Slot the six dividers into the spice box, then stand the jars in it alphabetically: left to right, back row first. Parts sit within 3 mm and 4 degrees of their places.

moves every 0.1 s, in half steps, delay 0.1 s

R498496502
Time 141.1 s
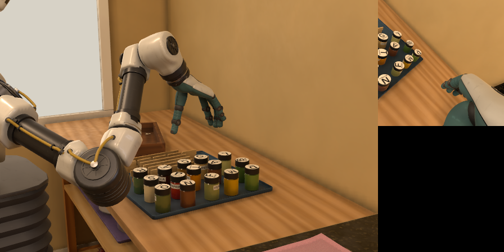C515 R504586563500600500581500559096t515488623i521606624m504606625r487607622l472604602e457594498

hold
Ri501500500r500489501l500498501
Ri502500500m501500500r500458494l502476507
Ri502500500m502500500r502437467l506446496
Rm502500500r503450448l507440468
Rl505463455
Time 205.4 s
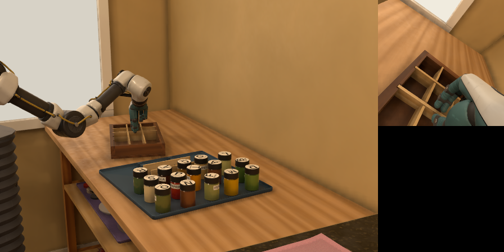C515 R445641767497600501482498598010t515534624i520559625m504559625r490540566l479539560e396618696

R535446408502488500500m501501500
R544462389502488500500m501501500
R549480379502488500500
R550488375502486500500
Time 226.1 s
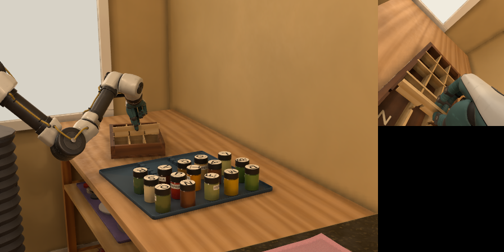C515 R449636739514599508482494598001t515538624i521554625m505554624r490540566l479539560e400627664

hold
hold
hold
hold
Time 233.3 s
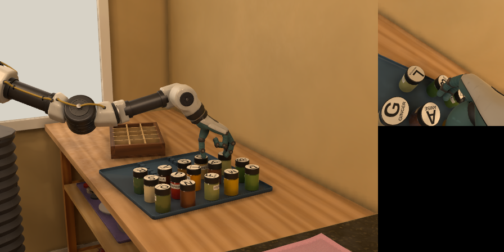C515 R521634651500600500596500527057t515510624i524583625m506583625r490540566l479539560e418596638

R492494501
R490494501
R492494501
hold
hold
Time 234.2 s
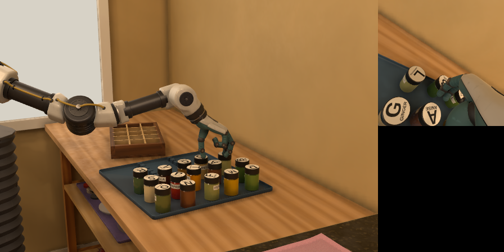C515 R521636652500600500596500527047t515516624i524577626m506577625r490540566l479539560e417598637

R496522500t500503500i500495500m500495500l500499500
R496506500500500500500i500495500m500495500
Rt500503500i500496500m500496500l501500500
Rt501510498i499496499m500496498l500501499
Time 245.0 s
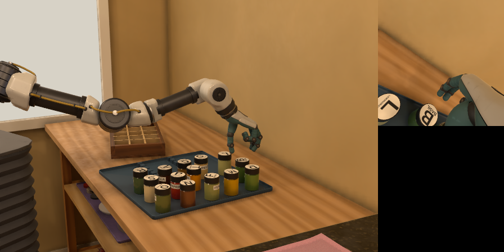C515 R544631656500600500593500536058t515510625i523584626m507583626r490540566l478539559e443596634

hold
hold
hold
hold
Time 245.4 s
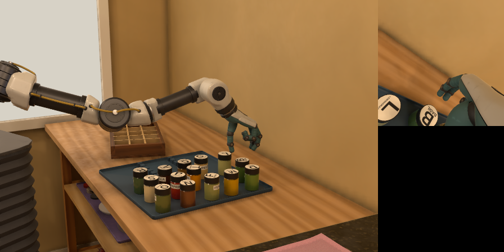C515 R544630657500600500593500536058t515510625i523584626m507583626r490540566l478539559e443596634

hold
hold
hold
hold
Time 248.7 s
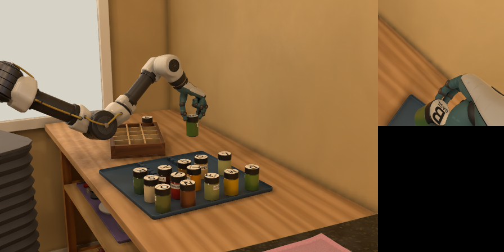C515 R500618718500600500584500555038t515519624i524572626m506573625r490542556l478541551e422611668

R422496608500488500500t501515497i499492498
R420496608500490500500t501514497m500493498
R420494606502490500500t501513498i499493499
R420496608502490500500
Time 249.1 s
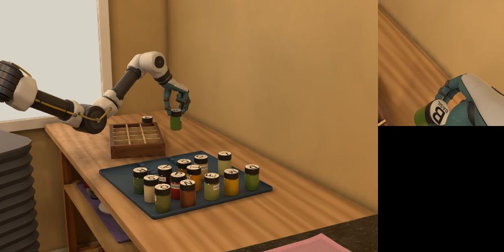C515 R484618740500600500580500561039t515518624i524572625m506573625r490543556l478541551e411608682

R422496606500490500500t501515497
R422496606500490500500
R420494606502488500500t501514497
R423496602502490500500
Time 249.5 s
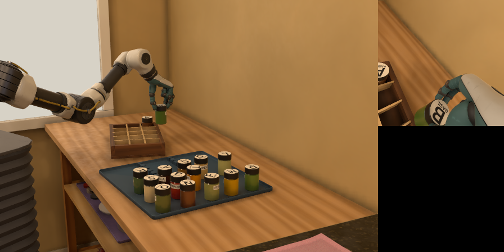C515 R467618765500600500574500567039t515518624i524572626m506573625r490543556l478541551e400601693

R438500582500492500500
R454504561500494500500
R475504531
Rt501515498i499492498
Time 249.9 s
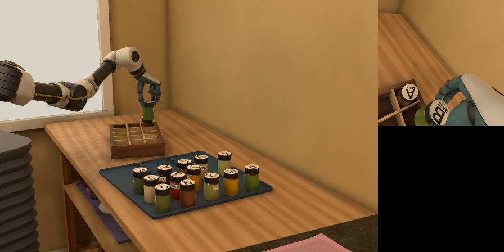C515 R457619778500600500571500570039t515518624i524572626m506573625r490543556l478541551e396593699

R498494498
Rm501493498
hold
hold
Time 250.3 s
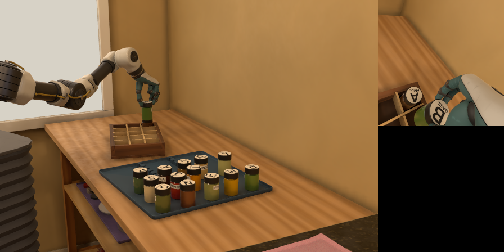C515 R457619778500600500571500570039t515518624i524572625m507573625r490543556l478541551e396594699

hold
R498496498t502514498i498493499
hold
Rt502513498m500494499
Rt501513498
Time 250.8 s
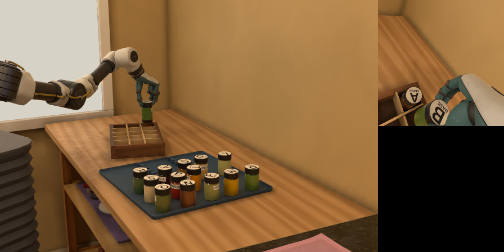C515 R457619778500600500571500570039t515518625i523572626m507573625r490543556l478541551e396594698

Rt501512498i499493498
hold
R500512500t500511499i499494499m500495499
R504540500t500511498m500495498
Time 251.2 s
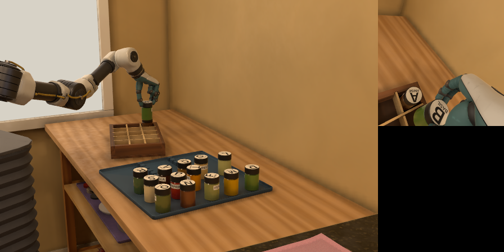C515 R457620778500600500571500570039t515518625i523572625m507573626r490543556l478541551e396594698

R506568497t501513498m500494498
R504580498t501512498
R500572498m500495498
R496552498
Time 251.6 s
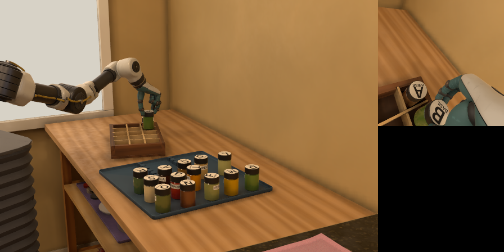C515 R459635778500600500571500570039t515518625i523572626m507573625r490543556l478541551e396599697

R496528498
R496510498t501513498m500494499
Rt501514498i499493499
Ri499493498
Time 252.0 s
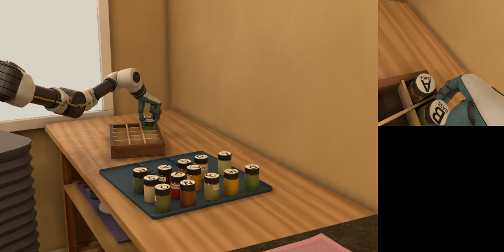C515 R459639778500600500571500570039t515518625i523572626m507573626r490543556l478541551e395600696

hold
Rt500510499i499495499m500495499
R498498500500498500500t500503500i500498500m500498500
Rt500499500i500501500m500501500
R498498498500498498500t500497500i500503500m500503500
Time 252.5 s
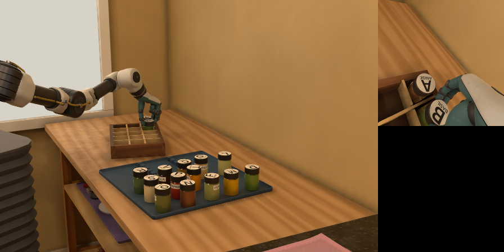C515 R459639778500600500570500571041t515517625i524573625m506573626r490543556l478541551e396600696

R498492498t500496500i500506500m500506500
R498472496500500500500t500491500i500512500m500510500r500498503l501499503
R497450490500504500500t500495500i500509500r500499503l500499503
R501448464500508500500i500504500r500498506l501498506
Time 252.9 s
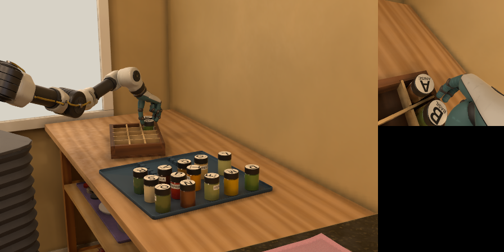C515 R459635777500600500571500571058t515510625i524583626m507583626r490542558l478540553e395600696

R504464433500514500500m500501500r500499503l500499503
R511482401500520500500r500500502
R515490380500522500500r500500502l500500502
R516496368500524500500
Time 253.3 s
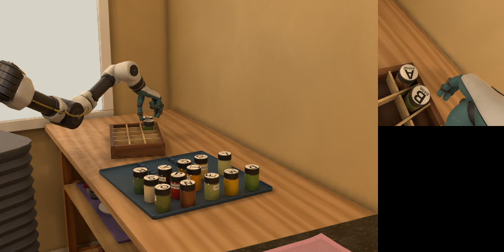C515 R461631760500600501579499562059t515510625i524583626m507584626r490541562l478539556e393613689

R518496368498524500500r500500502
R520498372498524500500r500500502l501500502
R524498369498526500500
R528498371498526500500
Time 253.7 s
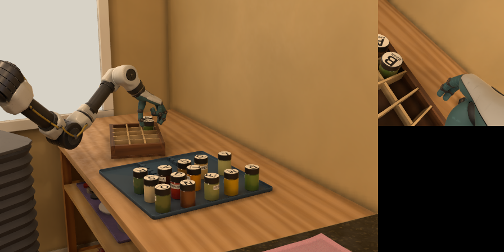C515 R465631734500600501588499547059t515510625i524583626m507584626r490541565l479539559e395626677

R530496371498526500500r500499501
R534496372498524500500
R536498376498524500500
R540496376500524500500
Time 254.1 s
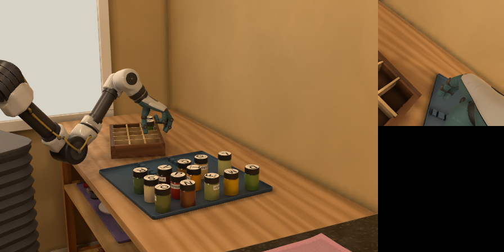C515 R472631708500600500595499531059t515510625i524583626m507584626r490540566l479539559e403634660

R543496377500524500500
R547496379500524500500
R549496381498524500500
R551496383498524500500
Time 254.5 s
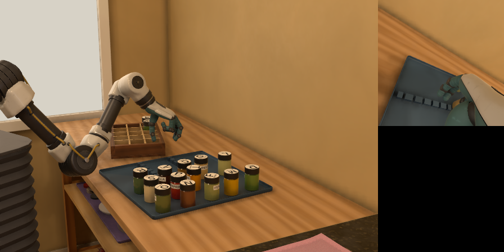C515 R482631684500600500599500515059t515510625i524583626m507584626r490540566l479539559e416634634

R551496385500524500500
R552496391500524500500
R549496399500522500500
R537504422500518500500
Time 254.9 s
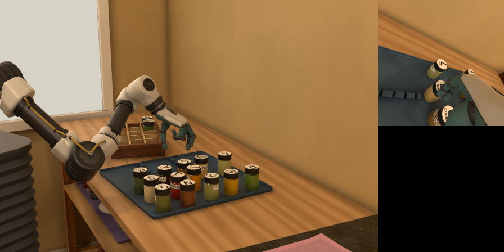C515 R493631661500600500600500499059t515510625i524583626m507584626r490540566l479539559e427619602

R525514445500514500500
R511514473
hold
hold
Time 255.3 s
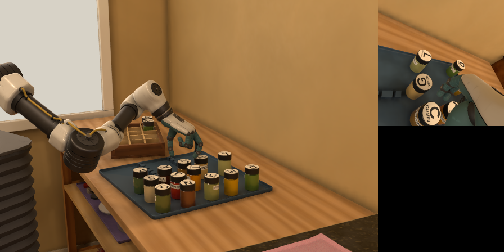C515 R496634654500600500600500493059t515510625i524583626m507584626r490540566l479539559e429609590

hold
R498496500
R500504500t500508500i500491500m500490500
R500526500t500511500i500488500m500488500
R498540502t500510500i500495500m500494500
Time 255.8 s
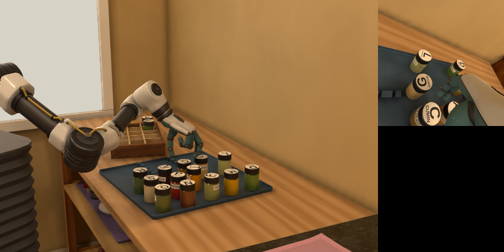C515 R497635654500600500600500493049t515514625i524578626m507578626r490540566l479539559e428611591

R498534500t500504500i500496500m500496500
R498516500t500501499m500497499
R498506500t501508498i500493499m500493498r500500499l500500499
Rt501510498r500500497l500500498
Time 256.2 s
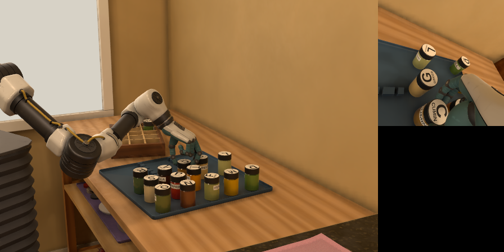C515 R497641654500600500600500493041t515518625i524574626m507573625r490540566l479539559e426614592

Rt501512498i499494499m500494499l500500497
Rt501512498i499494499r500500497
Rt501513498i499493499m500493499l501501498
R496490500t501515498m499492498r500501498l501501498
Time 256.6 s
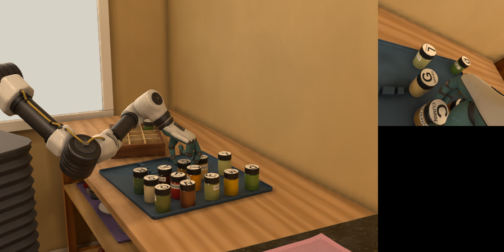C515 R497641654500600500600500493039t515519624i524573626m507573625r490540562l479539556e426615592

R494468503t501516497i499492498r500501498
R487442511502498496500t501517497i499491498m500492498r500501498l500501498
R469416533503494486500t501518496m500491497r500501498
R451414551504492480500i499491498r500501497l500500498
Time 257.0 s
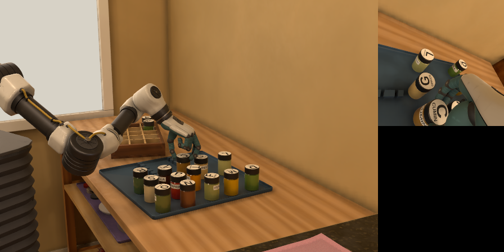C515 R493629658506600501600494495038t515519624i524572625m506572625r490541559l479541554e428612592

R438430566506494481500t501517497l500501498
R437452572507494487500t501516497i499492498m500492498r500501498
R437466580505494491500r500501498l500501499
R438474582502494496500t501515497m500493498l500500499
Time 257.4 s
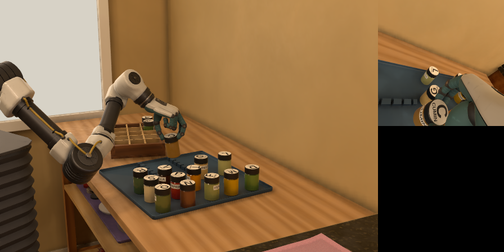C515 R483621671514599506599486499039t515519624i524572625m506572625r490542557l478542552e421630617

R436480588502492500500
R433484599502492502500
R434488609502492502500t501517497m500492498
R439492616502492502500
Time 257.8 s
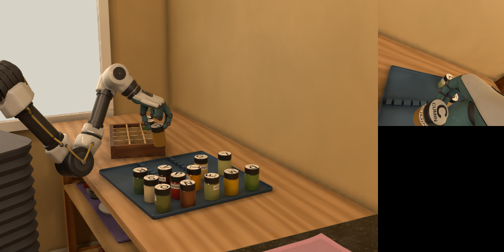C515 R470618690513599508599487503039t515518624i524572625m506572625r490543556l478542551e404637653

R445494624502490502500
R456496627502490504500
R466496630500492504500
R476496631497492506500t501516497
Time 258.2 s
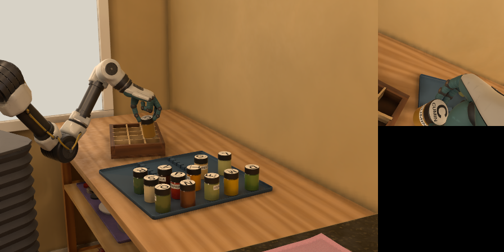C515 R461618719510599509599489510039t515519624i524572625m506572625r490543556l478542551e389630676

R485496634493492509500
R491496637491492511500
R497496633491492511500
R502494624493492509500
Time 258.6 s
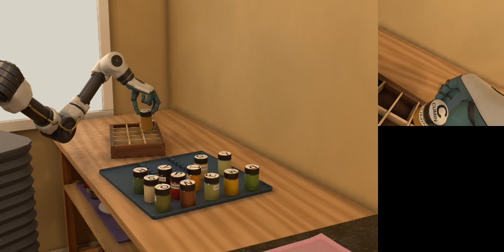C515 R459618743503600503599497516039t515518624i524572625m506572625r490543556l478542551e388615690

R505496612494492505500
R504500588498494502500
R502504564
R501504534502498500500
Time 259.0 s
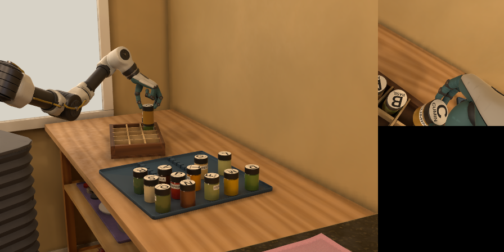C515 R460619762500600499598500520039t515518624i524572625m506572625r490543556l478542551e392600697

hold
hold
hold
hold
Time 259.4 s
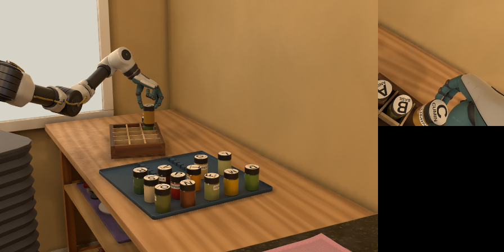C515 R460619764500600500598500521039t515518624i524572625m506572625r490543556l478542551e392599698

R500524496
R501554494
R499578492
R500576496
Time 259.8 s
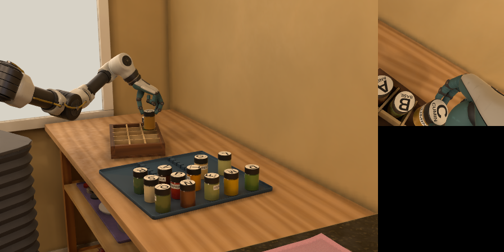C515 R461629763500600500598500521039t515518624i524572625m506572625r490543556l478542551e392604696

R498562498
R498540500
R496518500
hold
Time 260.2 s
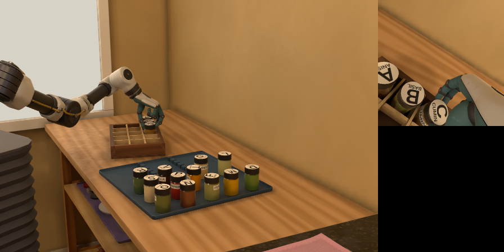C515 R461639763500600500598500521039t515518624i524572625m506572625r490543556l478542551e391608694

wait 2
Rt501512498i499494499m500494498
R498498498500498500500t500504500i500498500m500498500
Rt500499500i500501500m500501500
R498494498t500497500i500503500m500503500
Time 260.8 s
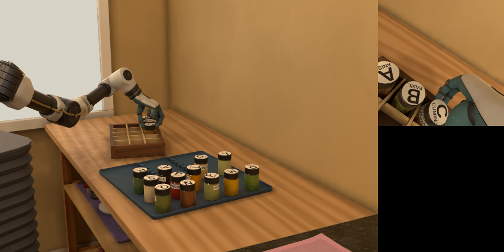C515 R461639763500600500598500522041t515517625i524573625m506573626r490543556l478542551e391608694

R500474496t500495500i500505500m500505500
R507452489500502500500t500491500i500510500m500511500r500500503l501498502
R527448467502506500500t500494500m500508500r500499504l501497503
R551464443504510502500t500498500i499505500r500498507l500499504
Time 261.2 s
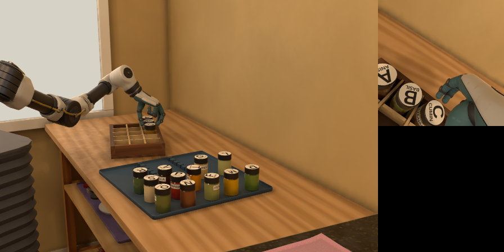C515 R463632761500600501598500520058t515510625i524582625m506583626r490542559l479540553e392607694

R575482419506512501500i499501500r500499504l500499503
R587490405506512501500r499500503
R591496399506514499500r500500502l500500502
R591496397506514499500r500500502
